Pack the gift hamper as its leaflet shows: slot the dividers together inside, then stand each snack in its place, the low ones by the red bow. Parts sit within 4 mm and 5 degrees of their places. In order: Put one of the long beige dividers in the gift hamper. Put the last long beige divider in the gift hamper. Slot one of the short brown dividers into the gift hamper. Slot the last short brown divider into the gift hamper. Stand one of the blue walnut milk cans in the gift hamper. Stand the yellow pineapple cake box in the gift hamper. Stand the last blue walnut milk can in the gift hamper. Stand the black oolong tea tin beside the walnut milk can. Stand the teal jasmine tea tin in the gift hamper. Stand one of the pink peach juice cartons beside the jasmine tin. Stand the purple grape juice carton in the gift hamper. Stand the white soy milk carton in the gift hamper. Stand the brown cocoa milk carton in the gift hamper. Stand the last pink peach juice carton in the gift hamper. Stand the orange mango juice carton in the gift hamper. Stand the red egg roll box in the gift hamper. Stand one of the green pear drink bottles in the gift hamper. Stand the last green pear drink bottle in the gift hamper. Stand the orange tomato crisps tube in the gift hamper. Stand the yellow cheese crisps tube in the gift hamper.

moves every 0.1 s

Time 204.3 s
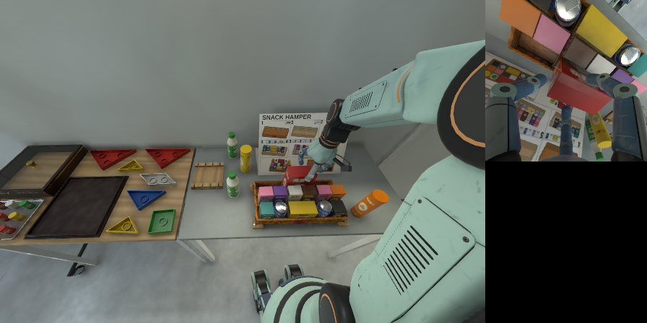C551 R567627343495600501400495495070t500457646i537522647m463522646e556515273

R466479500500491499500
R456487500500488500500
R452495500500487500500
R452499500500486500500
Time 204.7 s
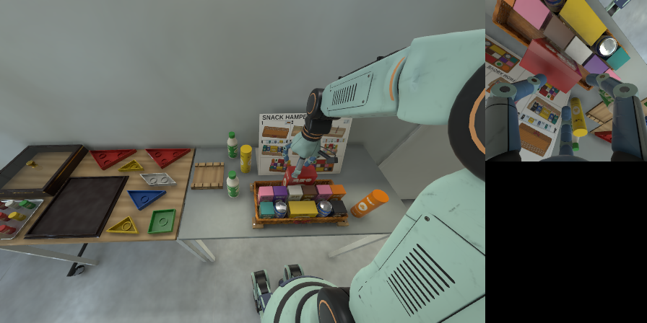C551 R549621342497600500402497479070t500457646i537522647m463522646e553513269

R451500500500487500500
R450502499500487500500
R450503499501486500500
R452503499501486500500
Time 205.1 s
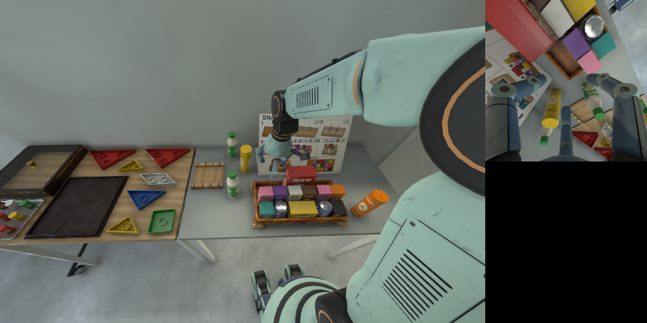C551 R528622342498600500409498459070t500457646i537522647m463522646e548514271

R451503500500487500500
R451503500500487500500
R452503500500487501500
R453503499500487501500
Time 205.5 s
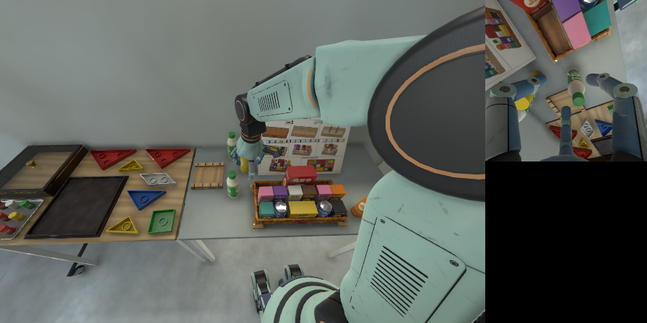C551 R506623342499600500419499441070t500457646i537522647m463522646e542517276

R458504499500489500500
R470508499500492500500
R484512500500495501500
R494509501
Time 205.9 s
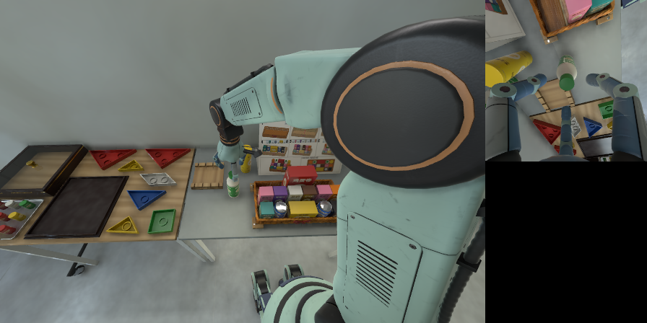C551 R492626341499600500427500431070t500457646i537522647m463522646e535520280

hold
R500500500
hold
hold
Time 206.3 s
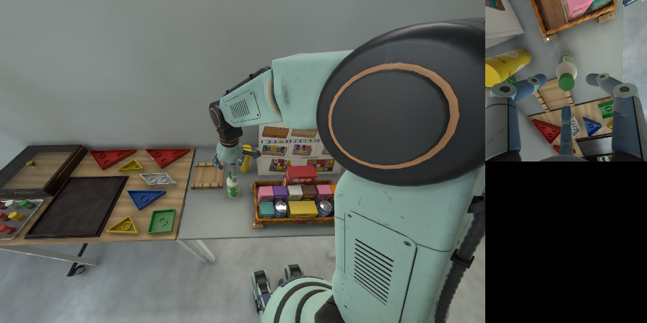C551 R492627341499600500428499431070t500457646i537522647m463522646e535520280

R500508500t500511500i490494500m510494500
R500516500
R500518500t500512500i490494500m510494500
R500515500t500502499i497498499m503498499
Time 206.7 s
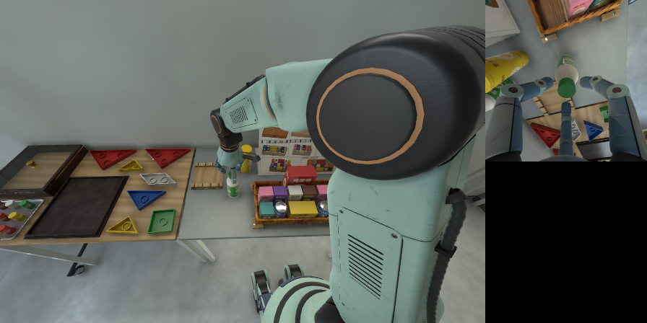C551 R492633341499600500428499431046t500469646i527516647m473516646e534522282

R500509499500500499500t500507498i491495497m509495497
Rt500501500i498499500m502499500
R500500500t500507499i492495498m508495498
Rt500501502i500500502m499500502
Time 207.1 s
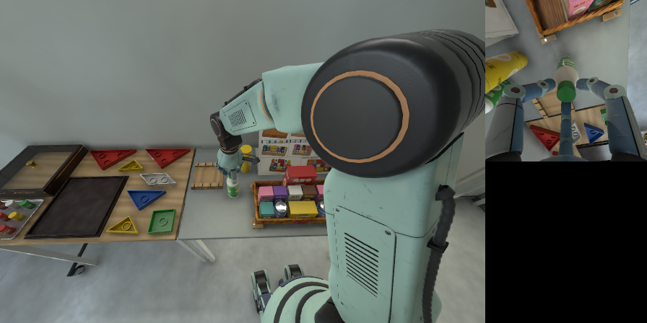C551 R492635341500600500428500431035t500474645i522513645m479512645e533522283

Rt500503500i495497499m504497499
Rt500502501i498499501m501499501
Rt500504501i497498501m503499501
Ri498499501m502499501
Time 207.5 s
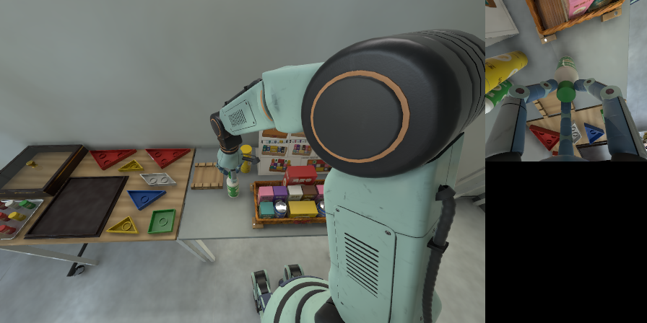C551 R492635341500600500428500431030t500477647i520511647m480511646e533522283

Rt500505500i497498500m503498500
Rt500506500i499500500m504498500
Rt500501499m501499500
Rt500506497i492495496m507496497
Rt500511495i486491493m512492494
R501498500t500512495i486491493m513492493
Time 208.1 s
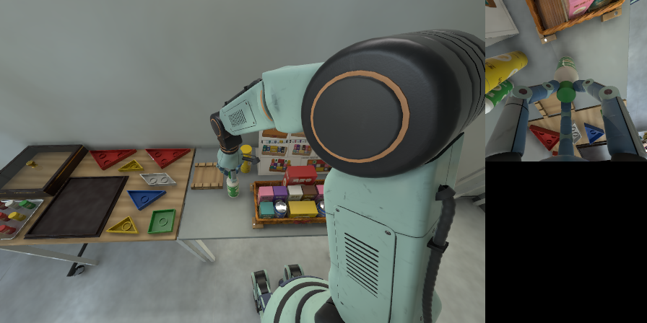C551 R492635341500600500428500431025t500480647i518511646m483510646e533522283

R503489502
R507479506500499500500i486491493m513493493
R516472513500496500500i487492493
R526468518500495500500t500512494i485491492m514492492
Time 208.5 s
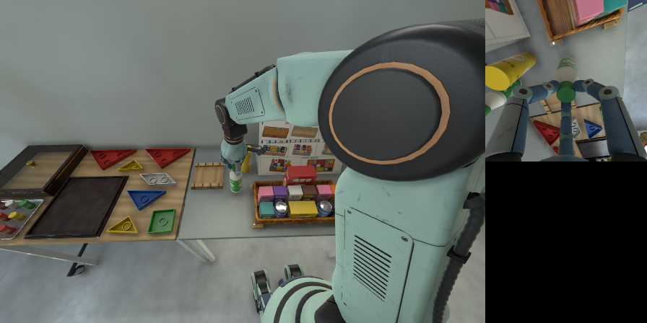C551 R497625345499600500430500428024t500480647i518511646m483510646e536521281

R532467519500494500500t500514494i483490491m516491492
R536470516500493500500t500515493i481488489m517490490
R541479511500492500500
R545489505500491500500
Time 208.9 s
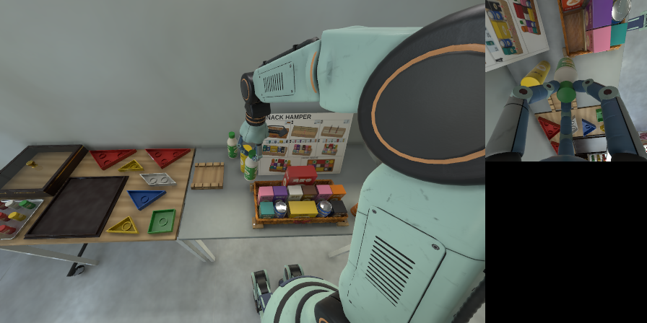C551 R514614351498600500439499421024t500480646i518510646m483510646e543518278

R547494496500490500500
R546495488500491499500
R542497481500492499500
R535500479500493499500
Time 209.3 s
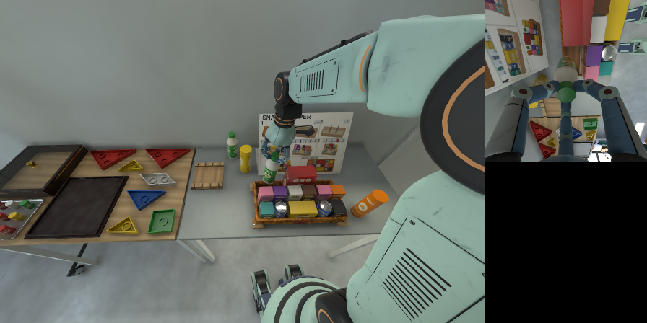C551 R533613346498600500450499413024t500480646i518510646m483510646e549514271

R522506485500496499500
R510511493500498499500
R502508498
R500503499
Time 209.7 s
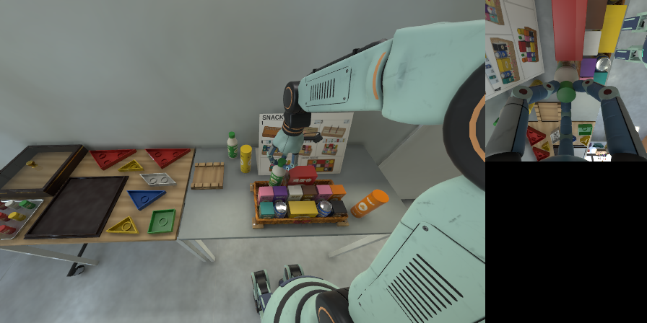C551 R538617342499600500453499412024t500480646i518510646m483510646e551513268

hold
hold
hold
R502501499
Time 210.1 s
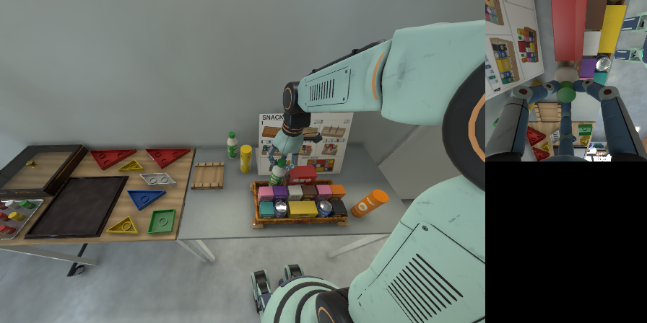C551 R538617342499600500453499412024t500480646i518510646m483510646e551513268

R503503497
R502503497500500499500
R500504498
R499506498
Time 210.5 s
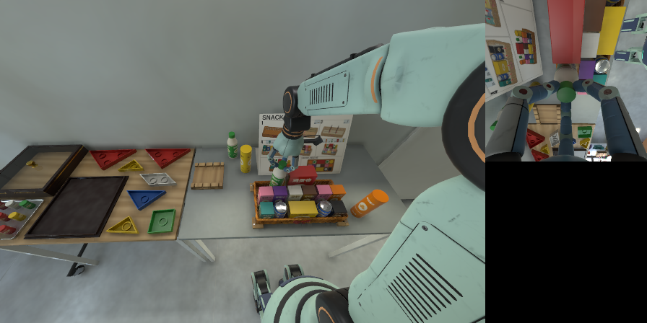C551 R538619341500600500453500412024t500480646i518510646m483510646e551513268

R500507499
R500506501
R500506502
R500507501
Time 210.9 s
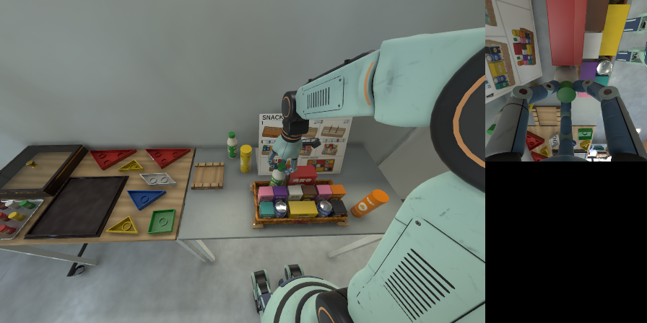C551 R538622342500600500453500412024t500480646i518510646m483510646e550513270

R500510500
R500514500
R501516499
R501516499
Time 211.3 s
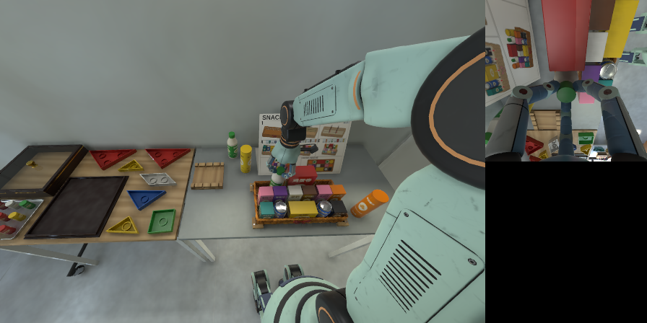C551 R538629341500600500453500412024t500480646i518510646m483510646e550515273

R501514499
R501509500
R500505500
hold
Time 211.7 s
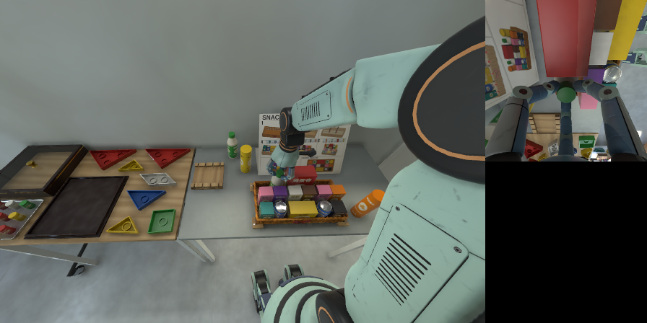C551 R539633342500600500452500412024t500480646i518510646m483510646e549516275

hold
Rm518491490
hold
R500500500t500511495i486491493m514493493
Rt500504499i495497498m505497498
Rt500499500i501501500m499500500
Rt500497500i503502500m497501500
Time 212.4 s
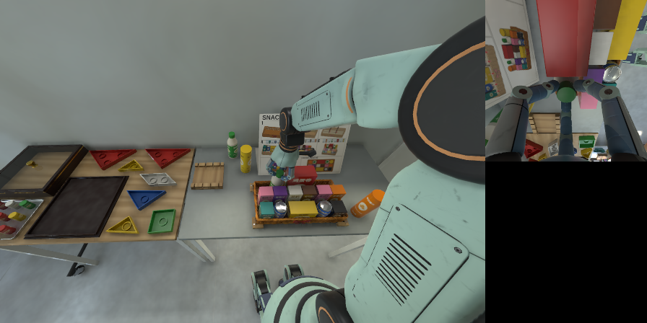C551 R538633342500600500452500412027t500479647i519511647m482511646e549516275

Rt500495500i504502500m496502500
Rt500494500i505502500m495503500
Rt500496500i503501500
hold
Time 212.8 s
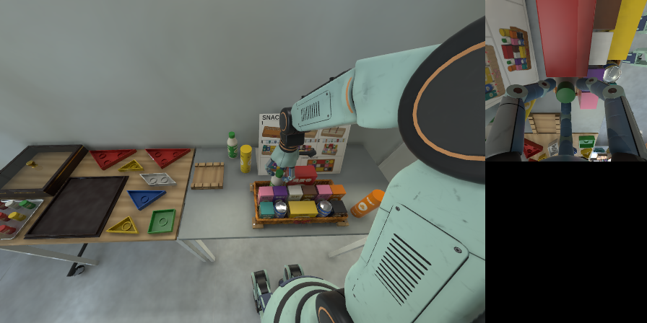C551 R539633341500600500452500412038t500473647i523513646m477513646e549516275

hold
hold
R500488500
R498477503500501500500
R488476514501504501500
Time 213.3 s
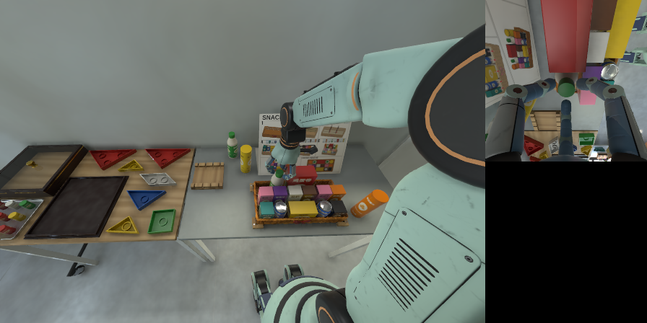C551 R538628342500600500452500412038t500473647i523513646m476514646e550515273

R477480527501508502500
R470489536500510502500
R468497538500510502500
R468500538501510502500
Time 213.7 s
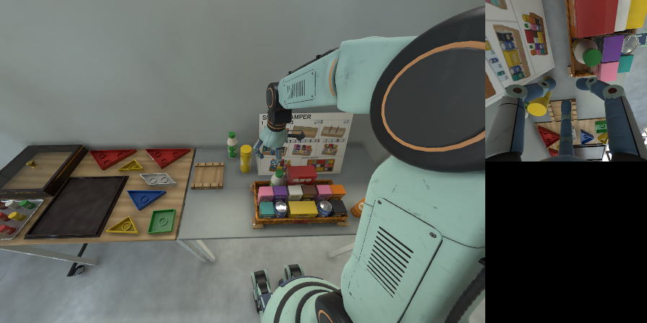C551 R526622356498600501441499420038t500473647i523513646m476514646e546519281

R468500538502511502500
R468501538501511502500
R468501538501511503500
R468501538501511503500
